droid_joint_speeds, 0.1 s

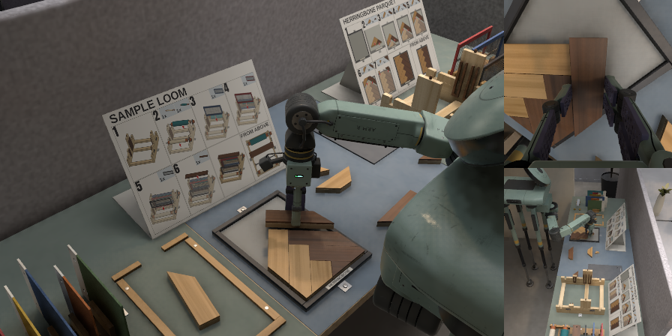R joints 80 98 -76 122 -69 98 0, 582 -100 874, -9 9 -99, 70 -70 -13, 43. Torso joints 586. Base. Camera 16 565 1677, 58 -54 -62, -68 -73 0

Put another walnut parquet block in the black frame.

[0.02, -0.04, -0.06, 0.04, -0.06, -0.03, -0.01, 0.72, 0.000, 0.000, 0.000, 0.00]
